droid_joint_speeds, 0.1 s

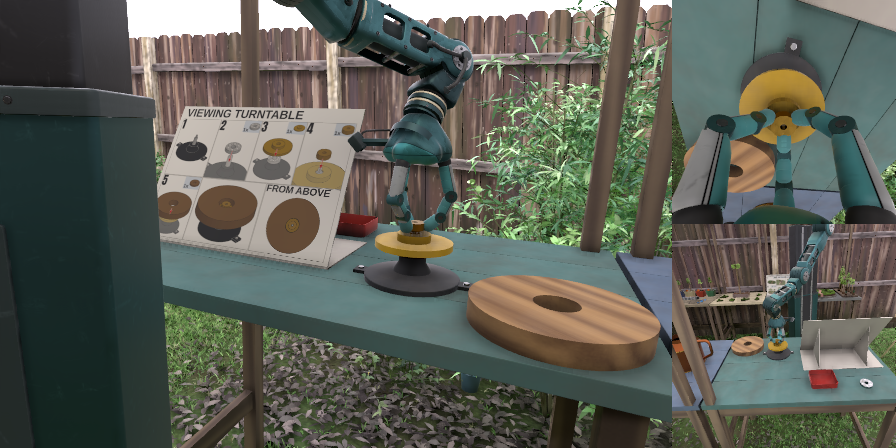R joints 68 39 35 -14 -109 -24, 219 -407 94, 3 -3 -100, 70 -71 5, 24, tips 0 -21 151, 17 10 151, -18 10 151. Torso joints 843. Base. Camera -452 -240 239, 97 -7 -22, -6 -100 3

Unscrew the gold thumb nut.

[-0.19, -0.43, 0.78, -0.87, 0.40, -1.80, 0.94, 0.000, 0.000, 0.000, 0.000, 0.000, 0.000, 0.000, 0.000, 0.000, 0.000, 0.000, 0.000, 0.00]
